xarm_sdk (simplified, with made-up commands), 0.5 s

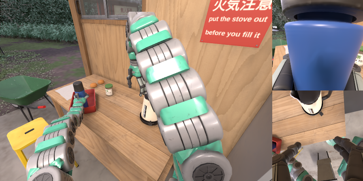R 560 -299 363, 0 0 -100, -97 -26 0, 88, tips 0 -53 145, 12 52 146, -12 52 147. L 1047 -4 132, 98 -21 0, -21 -98 0, 27, tips 0 30 144, 12 -14 144, -12 -14 144. Camera 31 -40 715, 77 -38 -52, -44 -90 0
right.set_servo_cartesian([560.1, -298.9, 363.3, 180.0, -0.1, -75.2])
right.set_gripper_position(592)
right.move_thumb(0.0, -53.1, 145.1)
right.move_index(11.5, 51.9, 146.4)
right.move_middle(-11.5, 51.7, 146.5)
left.set_servo_cartesian([1047.0, -3.6, 132.1, -172.0, -89.8, -20.2])
left.set_gripper_position(180)
left.move_thumb(0.0, 29.6, 143.5)
left.move_index(11.5, -14.1, 144.3)
left.move_middle(-11.5, -14.3, 144.0)

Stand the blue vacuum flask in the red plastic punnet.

right.set_servo_cartesian([560.1, -299.0, 363.4, 180.0, -0.1, -75.2])
right.set_gripper_position(596)
right.move_thumb(0.0, -53.8, 145.1)
right.move_index(11.5, 52.2, 146.4)
right.move_middle(-11.5, 52.4, 146.3)
left.set_servo_cartesian([1047.2, -3.9, 131.4, -160.4, -89.7, -31.8])
left.set_gripper_position(562)
left.move_thumb(0.0, 57.1, 144.6)
left.move_index(11.5, -49.4, 145.7)
left.move_middle(-11.5, -53.6, 144.4)
